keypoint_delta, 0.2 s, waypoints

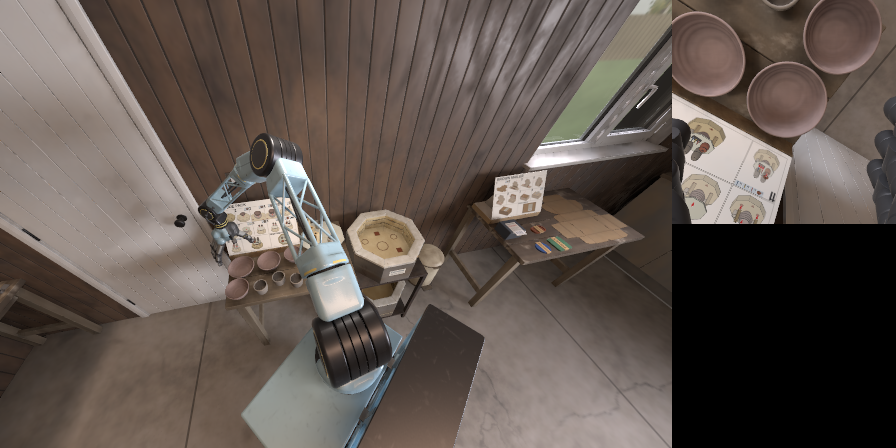R -511 897 692, -1 100 0, -74 0 -68, 152, tips 0 -91 176, 30 89 178, 0 89 178, -30 89 178. Base. Head -52 46. Camera 1141, 0 72 69, 100 0 0

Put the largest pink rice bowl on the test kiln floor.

R500521500500500500500500500t500500500i500500500m500500500r500500500 B500500500
